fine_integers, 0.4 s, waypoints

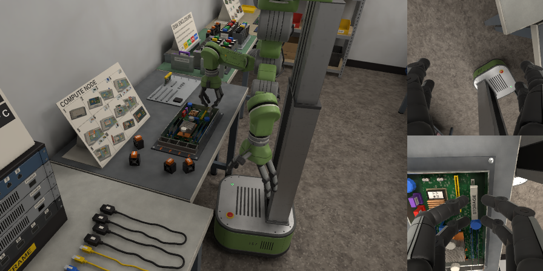R 299 13 97, -5 1 -100, -98 20 5, 18, tips 18 -17 146, 18 17 146, -18 16 146, -18 -16 146. L 114 607 179, 0 0 -100, 81 -58 0, 126, tips 18 74 147, 18 -74 147, -18 -74 147, -18 74 147. Base. Camera 197 1362 863, 8 -81 -58, -99 -13 4
29950,1305,9730,19689,-24033,-580,1765,1805,-1665,14613,1842,1700,14607,-1842,1629,14648,-1842,-1641,14609,11417,60720,17931,27907,14345,21,12610,1843,7399,14658,1842,-7407,14654,-1842,-7407,14654,-1842,7405,14655,0,0,0

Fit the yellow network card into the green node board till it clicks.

30022,1140,9764,19691,-24026,-570,1889,1805,-1765,14613,1842,1712,14602,-1842,1829,14648,-1842,-1841,14609,11434,60735,17912,27904,14343,34,12610,1843,7399,14658,1842,-7407,14654,-1842,-7408,14654,-1842,7405,14655,-3,3,0
